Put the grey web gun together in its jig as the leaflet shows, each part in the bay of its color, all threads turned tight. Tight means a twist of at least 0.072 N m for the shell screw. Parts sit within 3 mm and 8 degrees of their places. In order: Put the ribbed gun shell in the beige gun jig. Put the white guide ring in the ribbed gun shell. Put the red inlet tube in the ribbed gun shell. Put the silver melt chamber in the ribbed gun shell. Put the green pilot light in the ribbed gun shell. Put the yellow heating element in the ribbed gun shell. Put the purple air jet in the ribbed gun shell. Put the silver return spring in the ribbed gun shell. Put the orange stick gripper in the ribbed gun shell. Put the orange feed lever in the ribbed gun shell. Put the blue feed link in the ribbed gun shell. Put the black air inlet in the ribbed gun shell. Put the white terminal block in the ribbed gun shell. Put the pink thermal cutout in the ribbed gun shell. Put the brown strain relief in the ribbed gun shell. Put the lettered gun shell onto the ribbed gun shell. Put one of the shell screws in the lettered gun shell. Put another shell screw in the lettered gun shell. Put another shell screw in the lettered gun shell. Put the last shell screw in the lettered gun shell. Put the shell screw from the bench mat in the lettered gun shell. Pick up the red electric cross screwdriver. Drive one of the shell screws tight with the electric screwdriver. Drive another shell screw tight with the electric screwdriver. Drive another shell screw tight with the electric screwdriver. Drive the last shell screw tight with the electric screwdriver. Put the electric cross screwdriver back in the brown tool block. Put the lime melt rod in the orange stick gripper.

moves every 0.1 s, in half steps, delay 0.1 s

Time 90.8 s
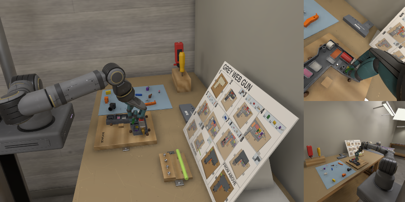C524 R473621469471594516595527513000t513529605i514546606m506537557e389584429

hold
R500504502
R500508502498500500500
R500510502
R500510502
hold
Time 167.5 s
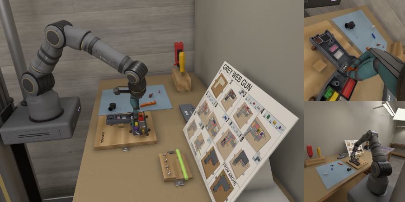C524 R474626486501598481489519598002t512528604i513548605m506538553e412542492

R502502500512500502500
R502502498520500503500
R502504496526500503500
R502504494524500503500
R502502492518500501500
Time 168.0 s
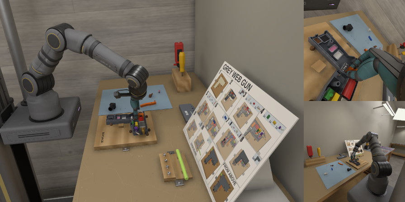C524 R474626486499600492489507599002t513528604i513548605m506538553e413545489

R502500494512500502500
hold
hold
hold
Rt501507498i501493498
Rt500502499i500498499
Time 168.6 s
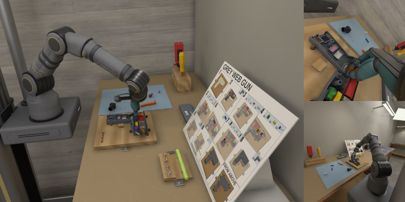C524 R474626486498600500489500599002t513528604i513548605m506538553e414547486

Rt500499500i500501500
Rt500499500i500501500
R500500500t500498500i500502500
Rt500498500i500502500
Rt500496500i499504500
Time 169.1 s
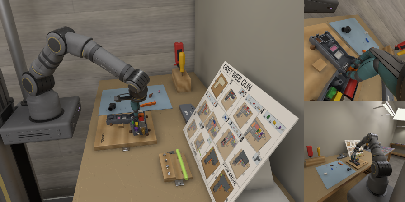C524 R474626486498600499489500599004t513527604i513550606m506538553e414547486

Rt500498500
R500500500
hold
R500496500
R500480500i500502500
R500462500
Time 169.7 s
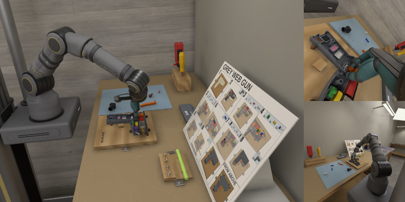C524 R474626485498600499489500599009t512524604i513553605m506538553e414547486

R500450500i500502500m500500502
R500450500i500501500m500499504
R500464500m500500504
Rm500498504
Rm500498504
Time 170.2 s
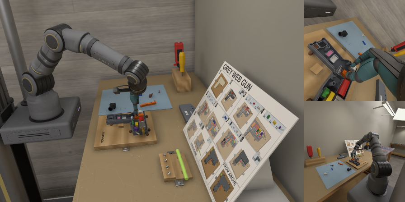C524 R474618486498600499489501599010t512524604i513555605m506537556e412545487

Ri500499500
Rm499500502
Rm499500502
R506496516502498500500t500499500i500501500
R519490545502494500500m500501501
R534484583500490498500m500501501
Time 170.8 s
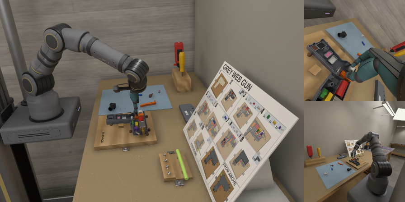C524 R474617487498600500489500599009t512523604i513555606m505535561e412545488

R547480619500488498500
R556486640500486498500m500501501
R558500652502484498500
R558518650502484498500
R554534641502486498500
